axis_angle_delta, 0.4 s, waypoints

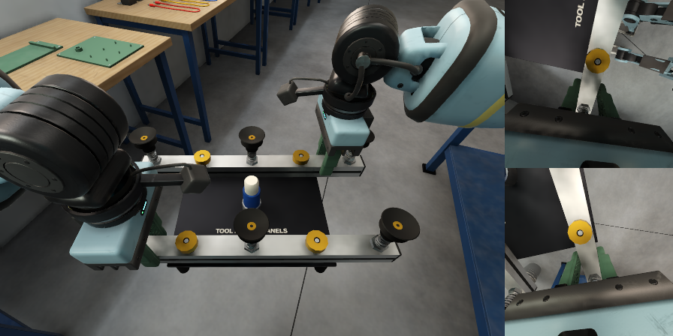R 493 -136 954, 0 0 -100, 100 0 0, 30. L 332 140 954, 0 -1 -100, -100 0 0, 30. Base. Head 0 50. Camera 201 -1 1282, 64 0 -76, 0 -100 0

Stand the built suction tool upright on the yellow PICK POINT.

right position: -0.1 0.1 0.5; rotation: -0.23 -0.38 0.89 0.1; gripper: 0.0
left position: -0.1 0.1 0.4; rotation: -0.10 -0.10 0.99 0.5; gripper: 0.0
base: -9.7 0.7 -9.2
